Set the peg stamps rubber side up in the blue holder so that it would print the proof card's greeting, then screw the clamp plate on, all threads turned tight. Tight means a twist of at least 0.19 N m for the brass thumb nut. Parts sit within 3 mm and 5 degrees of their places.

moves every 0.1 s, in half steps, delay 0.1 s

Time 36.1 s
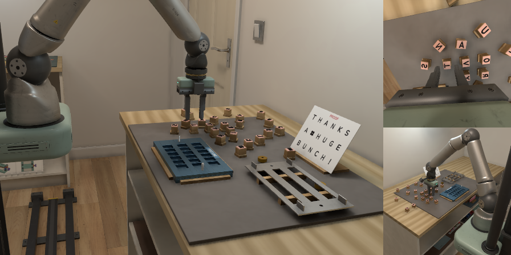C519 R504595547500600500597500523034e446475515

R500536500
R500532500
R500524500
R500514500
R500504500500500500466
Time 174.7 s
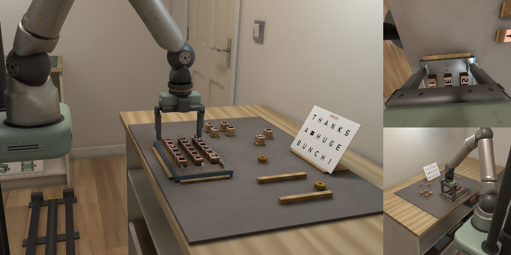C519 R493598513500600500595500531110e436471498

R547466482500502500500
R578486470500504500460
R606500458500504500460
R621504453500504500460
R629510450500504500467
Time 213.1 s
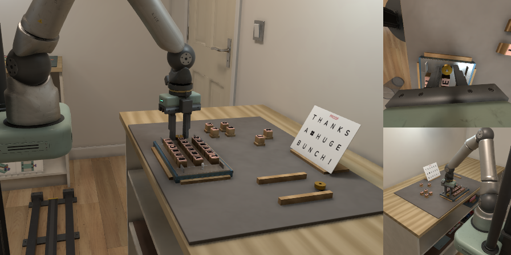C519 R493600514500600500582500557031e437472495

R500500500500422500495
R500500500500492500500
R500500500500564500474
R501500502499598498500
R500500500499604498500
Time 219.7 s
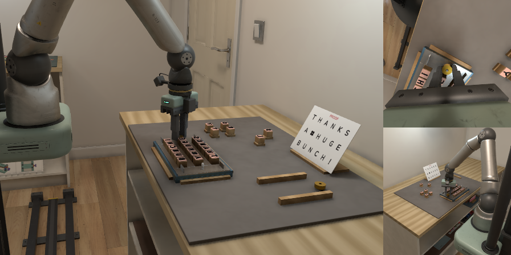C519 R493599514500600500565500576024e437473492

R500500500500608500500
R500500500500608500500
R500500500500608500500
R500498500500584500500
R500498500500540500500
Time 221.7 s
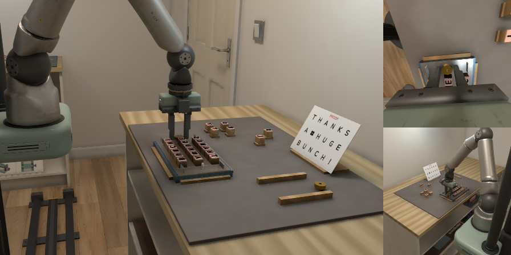C519 R493599514500600500595500531031e437472498

R500500500500500500468
hold
hold
hold
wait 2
R500500500500512500500
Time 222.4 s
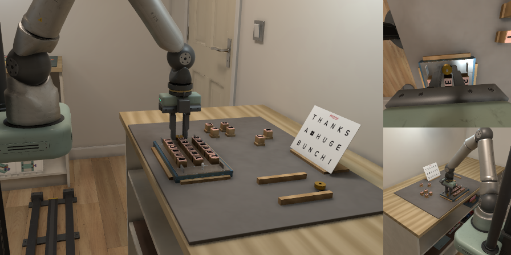C519 R493599514500600500595500531024e437472498

R500500500500530500500
R500500500500542500500
R500500500500544500500
R500500500500536500500
R500500500500520500500
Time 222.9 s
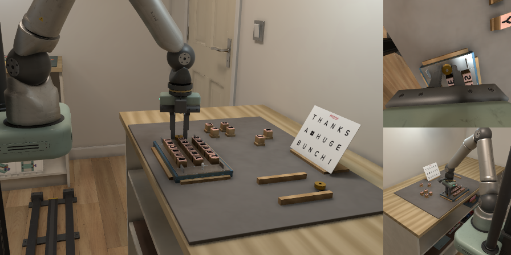C519 R493599514500600500600500505024e437471500

hold
hold
R500500500500500500510
R500500500500500500509
hold
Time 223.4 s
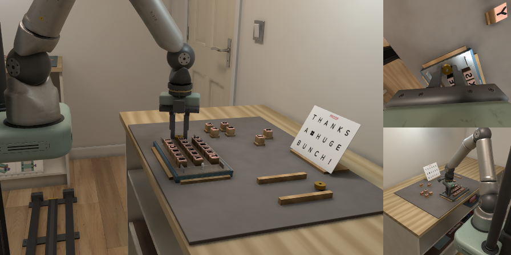C519 R493599514500600500600500497034e437471501

hold
R504498501
R519486506
R531472511
R535448511499500498500
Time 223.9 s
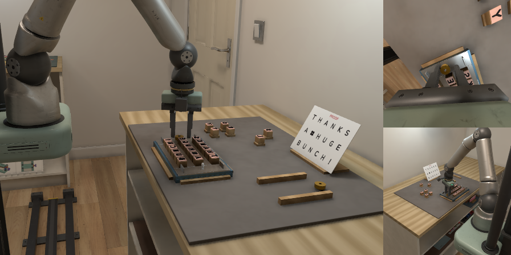C519 R495598514499600500600501497036e437471501

R530432509499500498506
R514442504
R505462503
R501482502
hold
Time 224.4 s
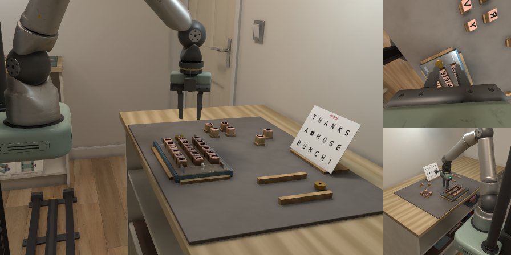C519 R500585516500600500600500497039e432467503

hold
hold
B500497500
B500486500
B500471500
B500457500
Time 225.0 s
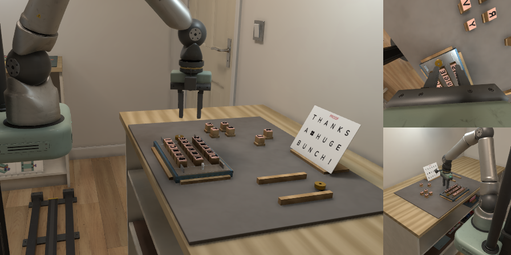C519 R501584514500600500600500497039e432467501

B500448501
B500443501
B500443501
B500448500
R500500500 B500457500
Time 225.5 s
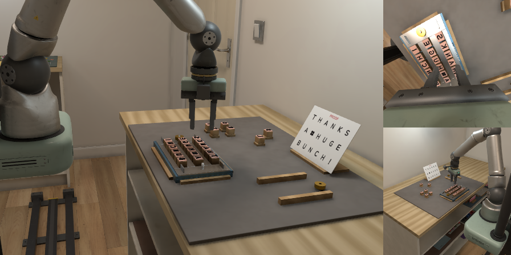C519 R508584491500600500600500497039e441467475

B500469500
B500483500
hold
hold
hold
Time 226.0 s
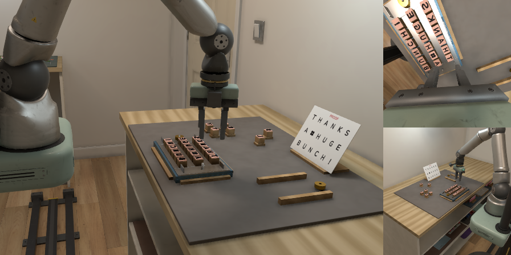C519 R514584473500600500600500497039e446467461

hold
hold
hold
R517502494
R540506487500502500500
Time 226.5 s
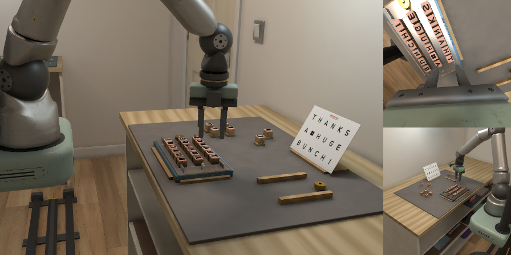C519 R514584474500600500600500497039e445467461

R574512475
R601516468500504500500
R622522461
R630526459500504500500
R631528458500506500500
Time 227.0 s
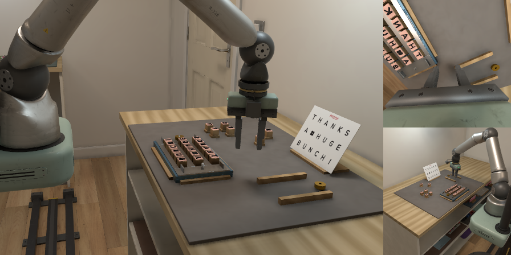C519 R539588466500600500600500494039e461479456

R630528459499506498500
R622524461499504498500
R611518465499504498500
R583514472
R555508482499502498500
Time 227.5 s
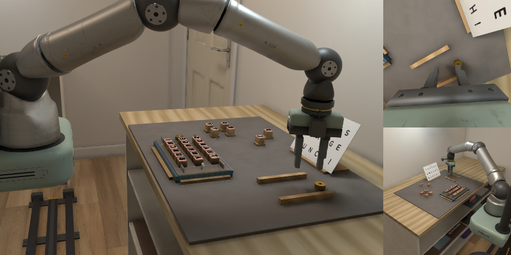C519 R572595455499600500599501490039e484508455

R530502490
hold
hold
hold
R500512500
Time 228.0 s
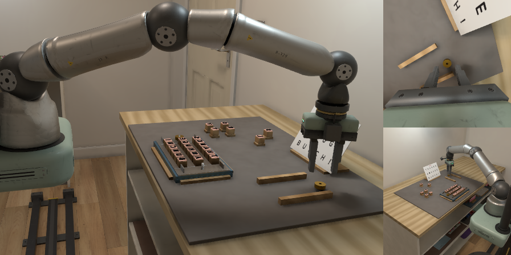C519 R577595453500600500599500489039e488518456

R500524500
R500534500500502500500
R500538500
R500534500
R500524500
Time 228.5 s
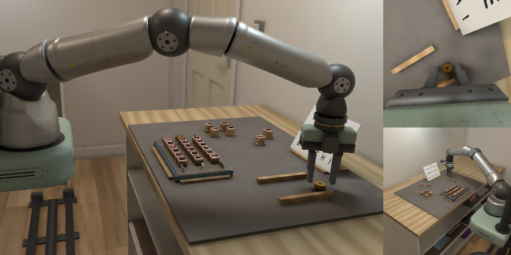C519 R577603453500600500599500488039e489521456

R500512500
R500504500500500500461
hold
R500500500
hold
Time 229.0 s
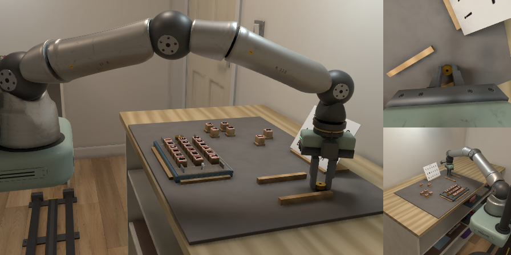C519 R577605453500600500599500488023e490522456

R500498500
R500488500
R496472501
R476448504
R448428509
R414426514500502500500
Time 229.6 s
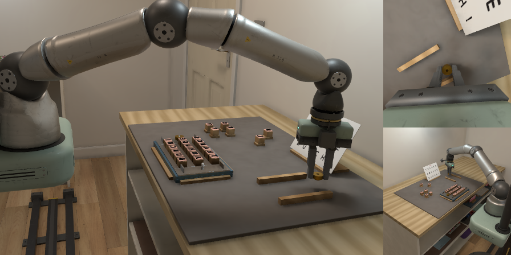C519 R573597454500600500599500488023e487516455

R386442517
R368466521501504502500
R362486523501504502500
R362498523501504502500e414418501
R364502522
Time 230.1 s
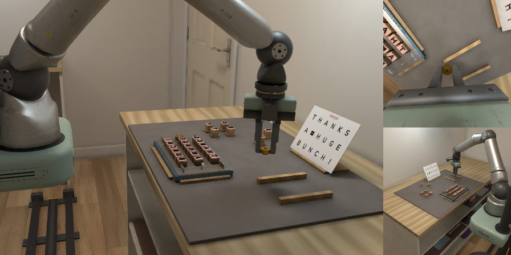C519 R541587460501600500599499485023e465483454

R370504522501504502500
R382504520
R412502515
R446502510
R477502506
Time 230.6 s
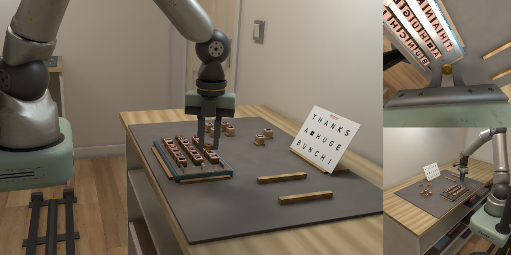C519 R511587464500600500599499483023e445468458

hold
hold
R502500499500502500500
hold
hold
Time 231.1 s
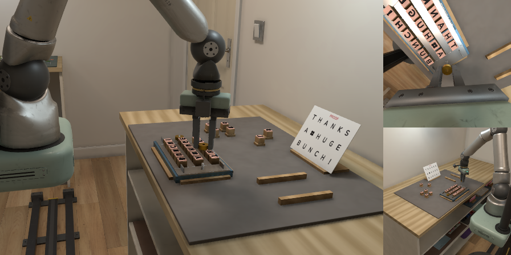C519 R509587465500600500598500482023e443467459

R500506500
R501516502502498499500
R501524502
R500528500
R498526501500494500500
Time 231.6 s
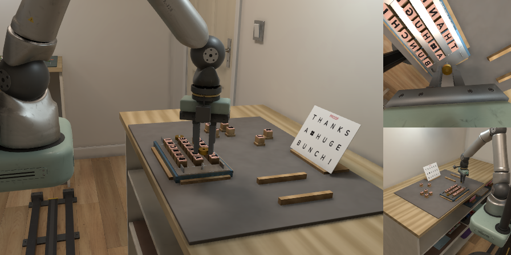C519 R509591465500600501599500483023e445468458

R500522500500486500500
R500516500500470500500
R500510500500452500500
R499508498500438500500
R500508500500430500500
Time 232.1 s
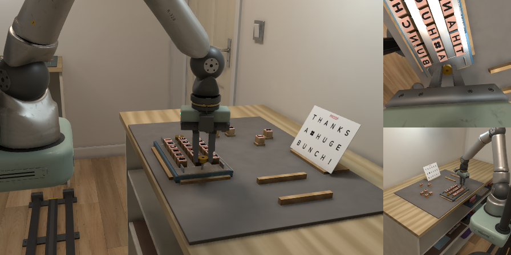C519 R509596465500600501599500512023e448470455

R500510500500426500500
R500510500500424500500
R500510500500428500500
R500510500500436500500
R500506500500460500500
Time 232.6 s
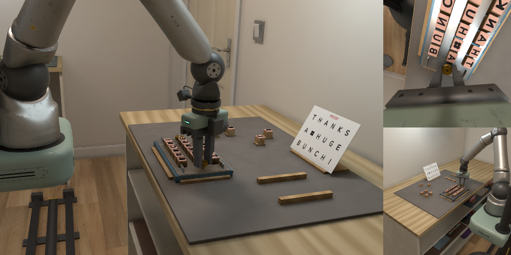C519 R509598465499600500573500568023e450473448

hold
hold
R501502502500538500500
R501502502500576500500
R501502502500592500500
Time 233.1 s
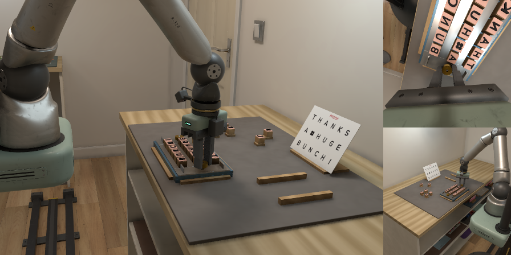C519 R509599465499600500574500567023e450474448

R501502502500594500500
R501502502500594500500
R501502502500594500504
R501502502500594500500
R501502502500580500510
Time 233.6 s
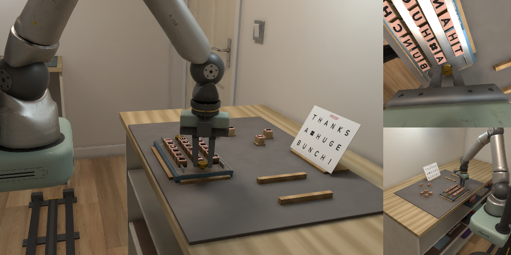C519 R509599465500600500600500495023e451472456

R501502502500512500500
R500500500500438500500
R499500498500404500500
R500500500500396500500
R500500500500396500500
